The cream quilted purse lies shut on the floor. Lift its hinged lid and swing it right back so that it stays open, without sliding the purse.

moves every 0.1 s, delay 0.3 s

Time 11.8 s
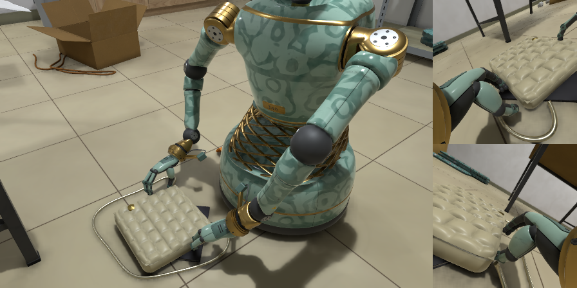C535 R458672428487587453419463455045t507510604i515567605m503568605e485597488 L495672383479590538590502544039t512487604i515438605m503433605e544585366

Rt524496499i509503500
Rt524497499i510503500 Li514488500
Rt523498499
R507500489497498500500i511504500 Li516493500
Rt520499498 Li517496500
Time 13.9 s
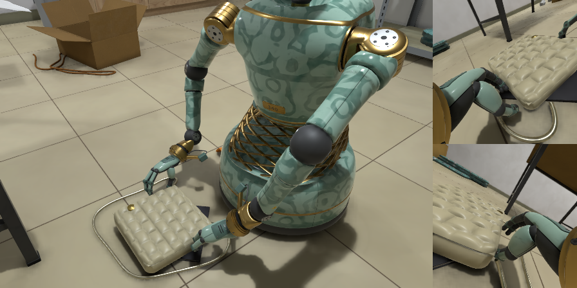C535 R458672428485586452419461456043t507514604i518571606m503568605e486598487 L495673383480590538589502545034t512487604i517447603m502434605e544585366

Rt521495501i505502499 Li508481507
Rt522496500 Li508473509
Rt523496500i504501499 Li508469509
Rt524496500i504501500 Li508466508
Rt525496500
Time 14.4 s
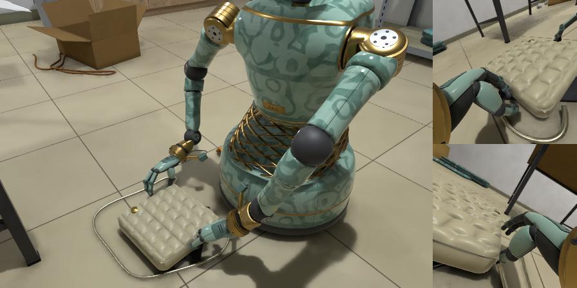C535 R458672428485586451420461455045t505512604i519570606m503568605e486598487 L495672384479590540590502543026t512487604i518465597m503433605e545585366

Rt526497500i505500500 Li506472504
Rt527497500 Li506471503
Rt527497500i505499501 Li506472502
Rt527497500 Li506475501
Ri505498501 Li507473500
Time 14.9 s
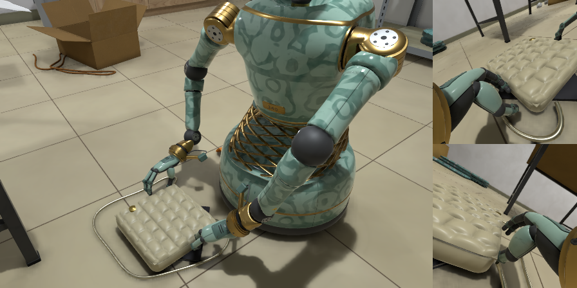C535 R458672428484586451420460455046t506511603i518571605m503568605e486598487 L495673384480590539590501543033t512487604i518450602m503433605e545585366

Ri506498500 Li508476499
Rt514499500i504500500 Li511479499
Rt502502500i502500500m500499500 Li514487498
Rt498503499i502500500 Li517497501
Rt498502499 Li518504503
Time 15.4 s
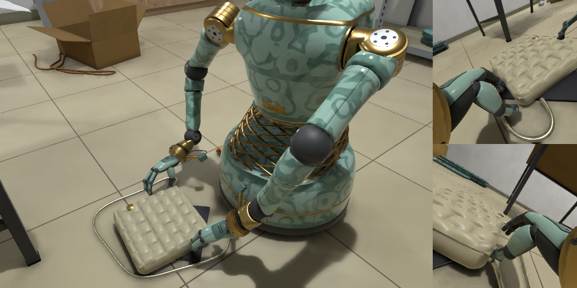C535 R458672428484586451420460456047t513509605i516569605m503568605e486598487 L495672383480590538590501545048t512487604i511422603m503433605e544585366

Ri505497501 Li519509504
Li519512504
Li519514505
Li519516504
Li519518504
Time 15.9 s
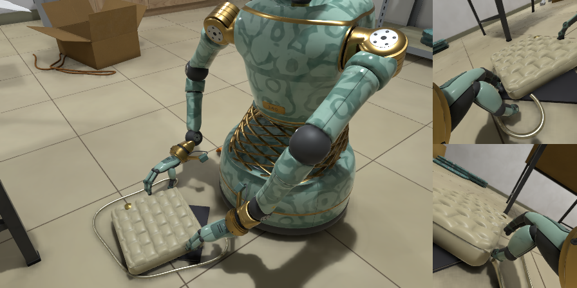C535 R459672427484585451419460457046t511512604i512572605m503568605e487598487 L495673384479590538589501546054t512487604i509408601m503433605e544585367

Li518519503
Li517519502
Li515518501
Li513515500
Li510508499
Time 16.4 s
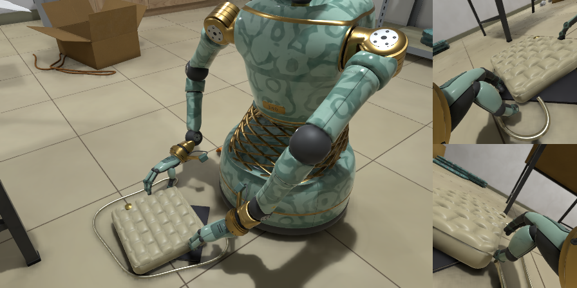C535 R458672427484585451419460457045t507512604i512572605m502568605e487598487 L495673384479590538589502546047t512487604i512421604m503434605e544585367

Li507500500
Li507494502
Li507488503
Li507484504
Li508479505
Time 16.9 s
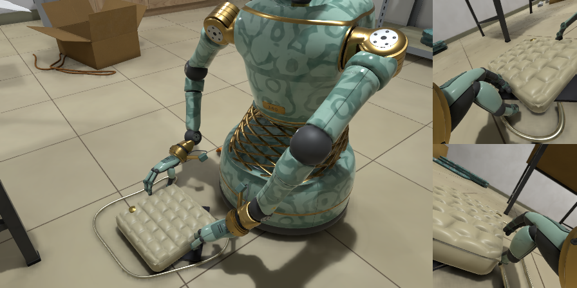C535 R459672428485586451420461456044t500512602i513570606m503567605e486598487 L495673384480590539590501544031t512487604i520454601m503434605e545585366

Li507477505
R504500494500500499500 L497500507i507476504
R501500497501499497500 L499500502i507474504
R498500499502498495500e498497501 L500499499i506475503
R496501501502498494500 L500499497i505477501
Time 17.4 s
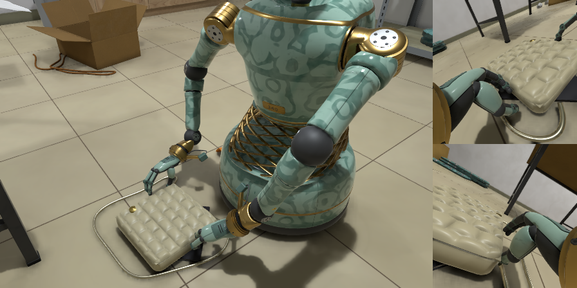C535 R458672428485586451420460455045t500512602i513570606m503567605e486598487 L495672384480590540590502543031t512487604i520453602m503434605e545585366

R496502503503498495500 L501500496i504479500
R496501504503497496500 L503500496i503482499
R496500504503498497500t502502501m500498500 L504499495i501489499
R496501505502499498500t500499500m500501500 L504499494i499493498
R497500504t500499500 L504500496i495507501
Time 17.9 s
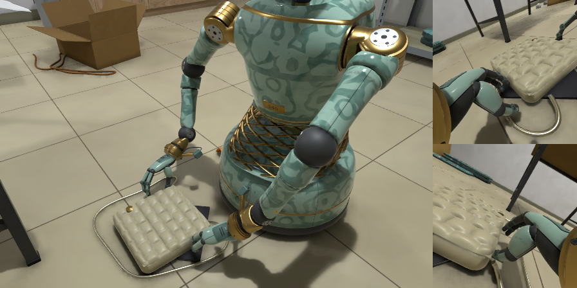C535 R457673429494588454418469452045t511511604i516569606m503567605e484596488 L496673382480590540591501542044t512487604i523428606m503434605e546585365

R499500502501500499500 Li494511501
Li495512501
R500499500500500500500 L500500500i497510500
hold
hold
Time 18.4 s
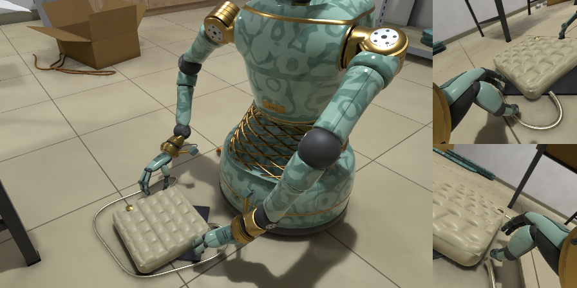C535 R455673431498590457418474449045t513511604i518568606m503568605e481594488 L498672380480590540591502541046t512487604i521423605m503434605e548585363

hold
Li500501500e507503497
Le515508493
Le519510493
Le520511495
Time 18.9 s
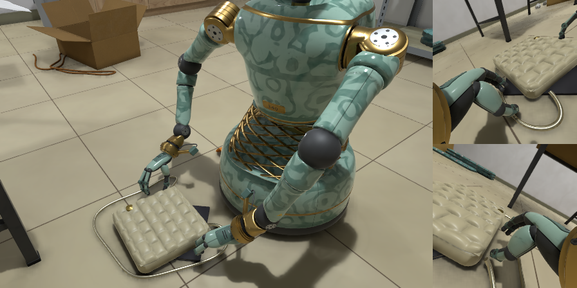C535 R455673431498590457418474449045t513510604i518568606m503568605e481594488 L498672380480590540591502541041t512487604i518433605m503434605e548585363

Le519511497
Le517511499
Le515510501
Le513509502
Le511508503
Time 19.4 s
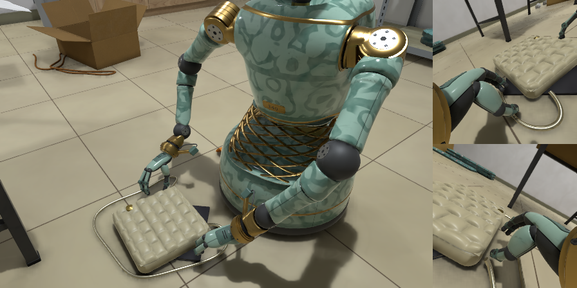C535 R455673431498590457418474449045t513510604i518568606m503568605e481594488 L498672380480590540591502541041t512487604i518434605m503434605e557590361

Le510508503
hold
Le506505503
R501499499502501502500 L495499501498497498500
R501499498504503504500 L490498502495493494500e480491501
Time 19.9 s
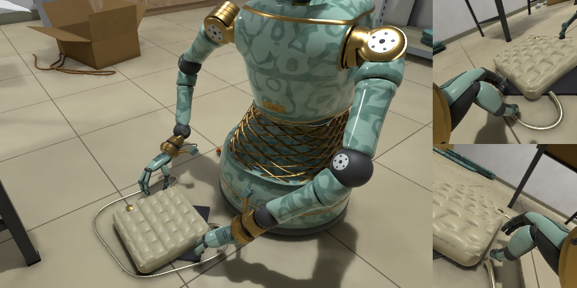C535 R455673431498590457418474449045t513510604i518568606m503568605e481594488 L498672380480590540591501541041t512487604i518434605m503434605e564595361

R502499498505504504500 L487498502492490492500
R502499498505504505500 L487498501491489491500
R502499498505504505500 L487498501492489491500
R502499498506504505500 L487498501492489491500
R503500497504503503500 L490498503494492494500
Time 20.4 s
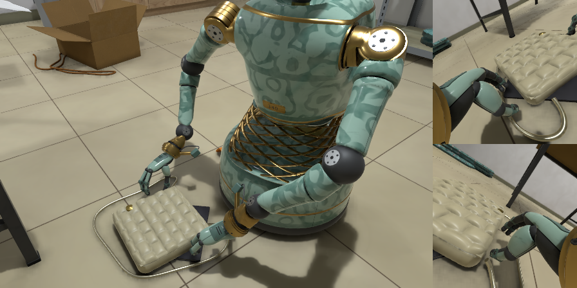C535 R455673430493592461417473451045t513510604i518568606m503568605e484595489 L494672380484593532587498549041t512487604i518434605m503434605e558593363

R504500495 L494498505498496497500
R504499494500501500500 L496500506
R504499495 L496500506500499500500
R505500495500501500500i500500499 L497500507
R506500494i501500499 L496500508t503501501
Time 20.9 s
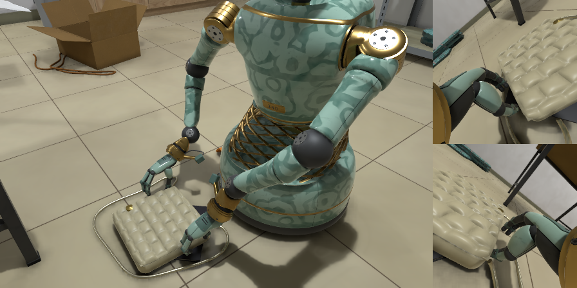C535 R456673429485594469416471454045t513510604i518568606m503568605e487597488 L489671381492598520577493563041t512487604i518434605m503434605e546589369

Rt505499501 Lt505501501
Rt506499501i503500500 Li502500500
Rt507499501i504499500 L498500507t507501501i503500501
Rt508499500 Lt508501501i504500501
Rt509497500i503501500m500502500 Lt509502500i504500500
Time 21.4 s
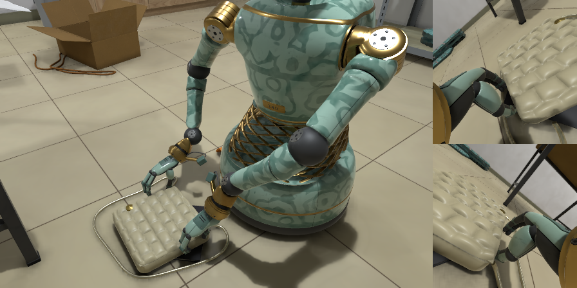C535 R458672428484594470415472455045t508511604i515569605m503568605e488598488 L488671382493598518576494565041t508487604i515434605m503434605e545589371

R505499495498499501500t510496501i504501501 L497500508t510502501
R506499494497499503500t511496501 L496500509502500501500t510502501
R506498494497499504500t512496501i505501501 L496500510t511502500i504500500
R506498494496499505500t513496500i505502500 Lt512502500
R506498494494499507500t513495500i506502500e504506495 Lt513502500
R506497493494499507500t514496500 Lt514502501i505500501
R506498493495499505500t514496500i507502500 Lt515502501
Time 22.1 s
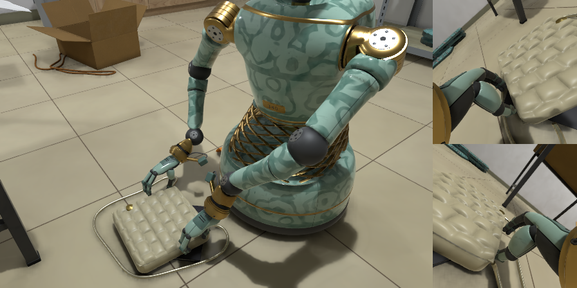C535 R458672428481593469416468456047t509510604i515569606m503570605e489598488 L488671382493598518575493566041t508487604i516434605m503434605e545589371

R506499493t515496500i507503500 Lt516502501
Ri507503500 Lt517502500i505500500
Rt515497500i508503500 Li506500500
Rt516495500i508504500m500502500 Lt519504500i506499500m500498501
R507499492497498503500t516494499i509506499m500503500 L496500512t519505499i506497500m500497500
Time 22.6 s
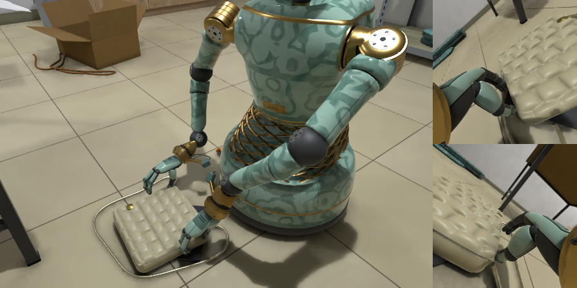C535 R458672428473589464419459458048t510509604i516569605m503570605e490599487 L488671381493598518575494566041t508487604i516434606m503434605e545589371

R508498491495498505500t516493499 L496500514t520506499m500498500
R509498491495498506500t517493499i509506499 L495500515502503502500t520506499i506496500
R508497491495497507500i509505500 L495500514503504502500t521507499
R504499495497495508500t524497500i497500500 L498500510505507503500t521509500i504497500
R501499497501492509500t526499500i493498501 L501500506508511505500t522511499
R499498499504492506500t526501500i493497501 L503501503510512507500t521512499i503498500
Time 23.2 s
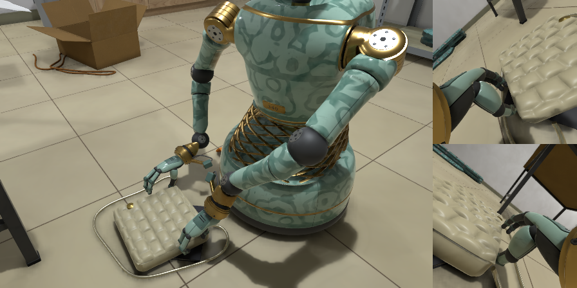C535 R458671428468587461423453458057t505504603i523574605m503572605e491600486 L487671382493598517576494565042t510486603i519431605m503431605e545589371

R498497499505494503500t525503499 L503501502510510508500
R499496499505495501500t522505499 L503501501509508509500t513510499
R499494500506495500500t519507499 L503501500509507509500t512508499i502497501
R499495499504497500500t516509499 L503501500506505506500t509506499
Rt514510499 L502501502503502503500t501504500i499498500
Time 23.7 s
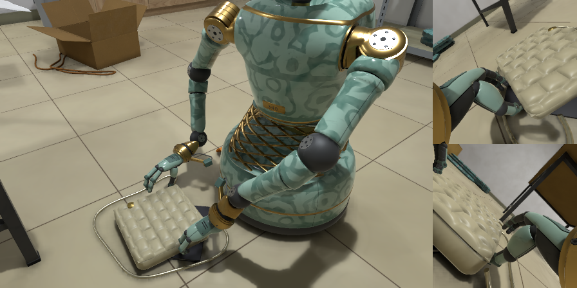C535 R457669429464585461436447445061t514499604i518573606m503573605e488599487 L488672381488595529586495551047t521491604i521431605m503431605e550590366

Rt511510499 Lt490496501i497502500
Rt508511499 Lt487494501
Rt505510500 Li499503500
Rt503510500 Lt494496500
Rt502509500
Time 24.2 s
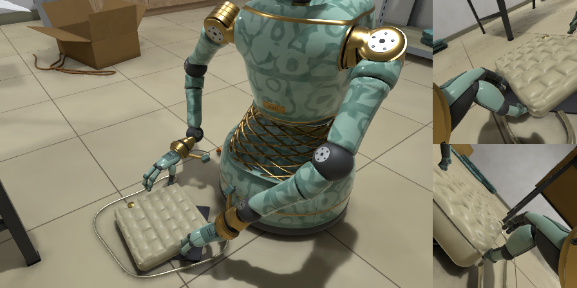C535 R457668429465587464440450438059t524501604i518573606m503573605e486596489 L489672380482591538589499545054t524497604i518430605m503431605e556594365

Rt501508500
Rt500507500 Lt499499500m500501500
Rt500506500 Li501500500m500499500
Rt498505500 Li502500500
Rt497504500 Lm500499500
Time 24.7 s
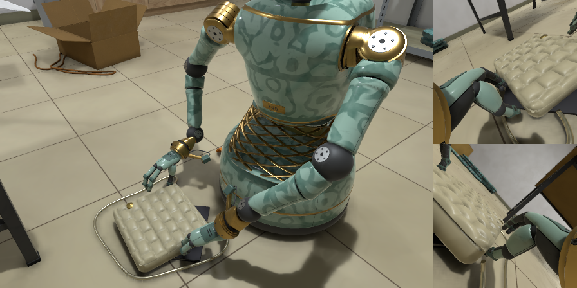C535 R457668429465587464439450438054t522507605i518573606m503573605e486596489 L489672380482591538589499546048t513491605i516431605m503431605e556594365

R500500500500500500500t496503500
R500502500t497502500 Li502501500
R500504501t498501500 L501500500
R499505502t499500500 L501500499
R498504503501500500500t499498500 L501500498499499499500
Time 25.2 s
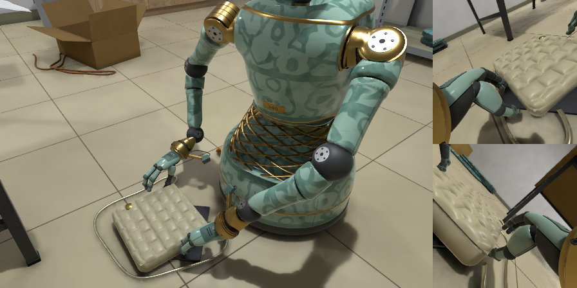C535 R457668429465587464439450438051t515510605i518573606m503573605e486596489 L489672381482591538589499545047t513491605i517431605m503431605e556594365

R495503507503499498500t499496500 L502499497496496497500
R494502509505499497500 L502498496494493494500i499500500
R496503506506498497500 L502499497493492493500
R498505503506498497500t500498500 L500499499492493493500
R499505501505499497500 L499499501492493493500
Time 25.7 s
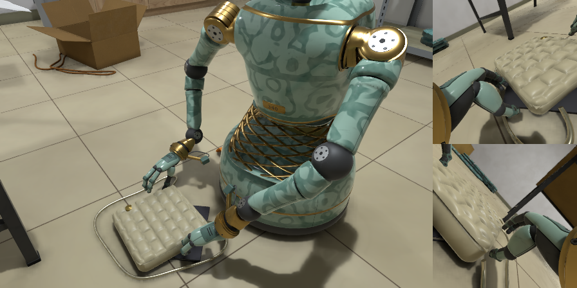C535 R456670431467588466439452437051t513509605i518573606m503573605e485596488 L490672380483592535588498547047t513491605i519431605m503431605e555593365

R500503500504499497500 L499498501493493494500
L499499501496496496500
R500500499501499500500
hold
hold
